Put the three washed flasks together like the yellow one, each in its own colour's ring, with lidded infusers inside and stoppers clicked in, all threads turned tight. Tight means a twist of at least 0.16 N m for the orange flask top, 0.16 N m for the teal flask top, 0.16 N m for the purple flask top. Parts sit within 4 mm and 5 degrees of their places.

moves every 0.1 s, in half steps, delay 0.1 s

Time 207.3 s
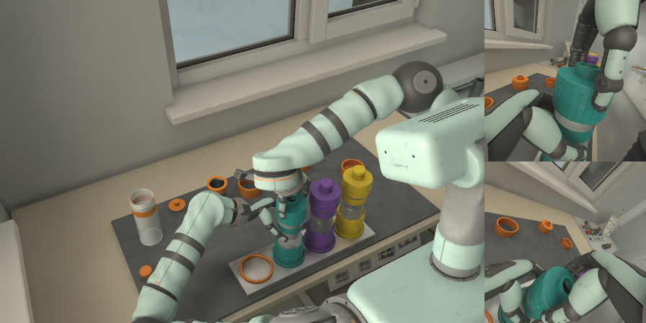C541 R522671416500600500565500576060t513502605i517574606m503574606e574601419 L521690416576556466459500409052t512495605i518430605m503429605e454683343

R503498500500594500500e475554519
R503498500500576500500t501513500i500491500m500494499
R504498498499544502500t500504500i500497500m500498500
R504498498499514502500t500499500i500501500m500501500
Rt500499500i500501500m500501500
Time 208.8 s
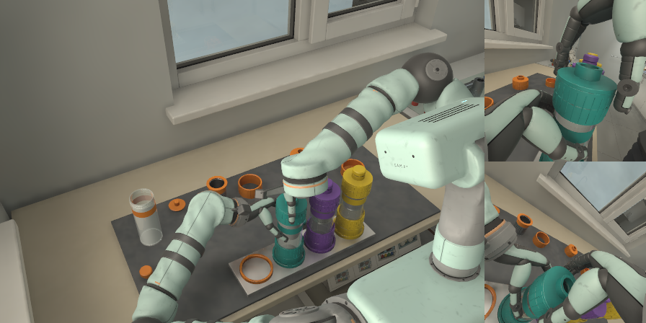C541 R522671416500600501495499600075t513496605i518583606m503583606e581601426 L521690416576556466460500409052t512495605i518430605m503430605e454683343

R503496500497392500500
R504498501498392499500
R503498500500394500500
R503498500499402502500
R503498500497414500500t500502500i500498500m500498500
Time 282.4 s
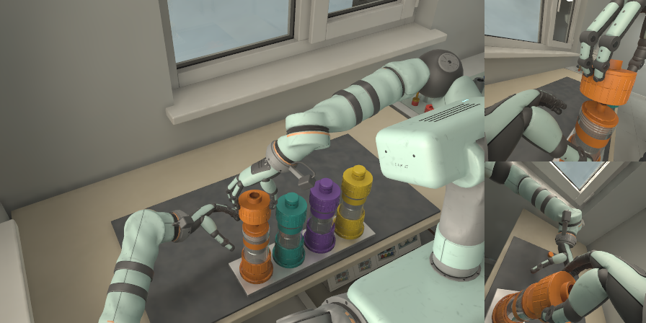C541 R502660405500600500400500507058t513504604i518572605m503576605e591605437 L490682407582556486483500401077t513505605i518416605m504416605e448674319

hold
hold
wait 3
R504498498499500494500t500515499i500494500m501492499 L511502498
R501500496501500488500t500518499i500492500m501491499 L520506497
R500500493501500488500t500519499i499491500m501490499 L528512495
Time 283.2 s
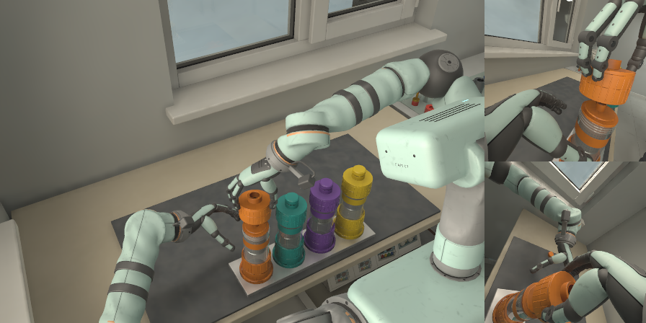C541 R502660405502600500400502507058t513504604i518572605m503576605e590605436 L491683407582556486483500401077t513505605i518416605m504416605e448675319

R499500492499500487500 L535518493
R500500493499500487500 L539518493
R500500493501500488500 L535516495
Re483520503 L522510496
Re491538520
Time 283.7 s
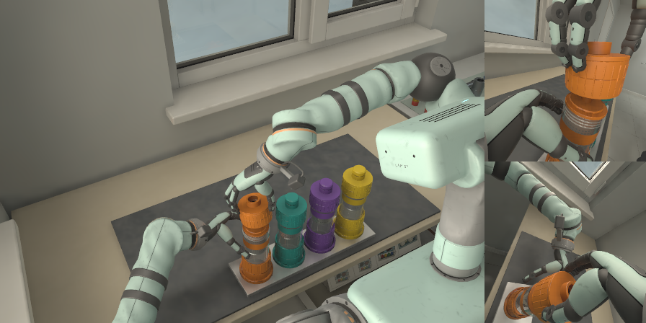C541 R501661403514599500401514507057t513505604i518572605m504576605e585605433 L499688406582556486483500401077t513505605i518416605m504416605e450678318

R503498500500500500500e488548524 L504498501t500499500i500501500m500501500
R503504500e490534515 L509500501t500495500i500505500m500505500
R503512500e495516507 L514504498
R504520498e496508502 L513504495t500496500i500504500m500505500
R505530496e497518508 Lt500496500i500504500m500505500
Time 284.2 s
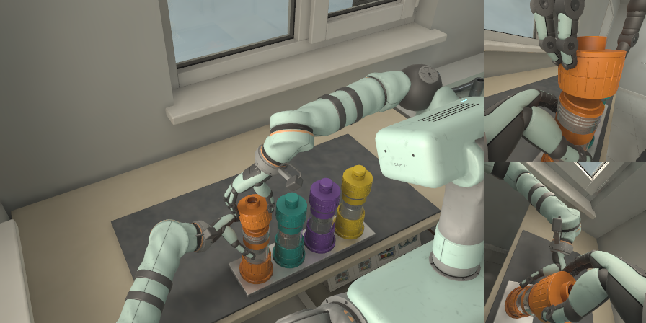C541 R501662403515599500401515507057t513505604i518572605m504576605e583613437 L501689406582556486483500401069t513501605i518420606m504420605e450679318

R504526498e497518508 Lt500496500i500504500m500505500
R503518500e497514505 Lt500496500i500504500m500505500
R503512500e496508502 Lt500496500i500504500m500505500
R503506500 Lt500496500i500504500m500505500
R504502501500500503500 Lt500496500i500504500m499500500
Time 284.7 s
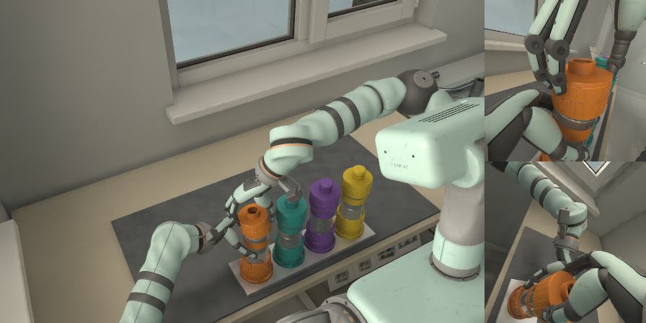C541 R501669403515599500401515507057t513505604i518572605m504576605e583616438 L502690406582556486483500401057t513496605i518426606m504427605e450680317

R508502503500500507500 Lt500501500i500499500m500499500
R510502507499500512500 Lt500496500i500502500m500503500
R510500510500500514500 Lt501489500i500507500m500505500
R510500510500500514500 Lt501483498i500512499m500508499
R510500507501500513500 Lt501485499
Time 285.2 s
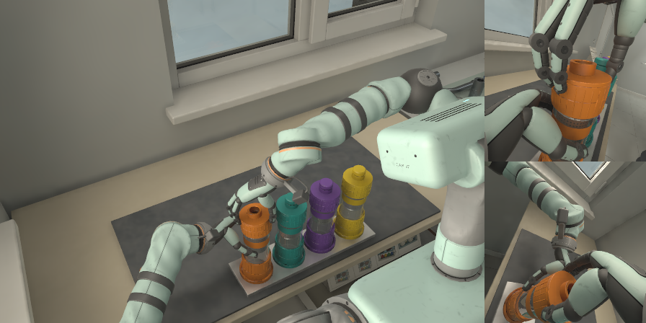C541 R502669404506600500400506507057t514505604i518572605m504576605e586617441 L502690406582556486483500401054t513492605i518426605m503426605e450680318

Li500513500m500509499
R503500502500502503500 Lt500487499i500514500
R503500502500520500500 Lt499487499
R503500502500546500500
R504500501500574500500
